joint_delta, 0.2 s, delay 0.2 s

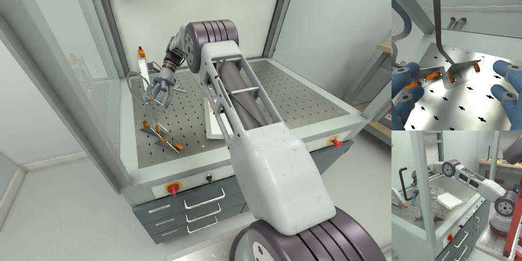R joints -1 62 51 35 104 -22, 902 150 122, -55 56 -63, 83 44 -33, 95, tips 18 -56 147, 18 55 146, -18 56 146, -18 -56 147. Torso joints 404. Camera 292 165 528, 68 -22 -70, -31 -95 0

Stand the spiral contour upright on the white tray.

R503386598482393630490t500503500i500495500m500494500r500504500
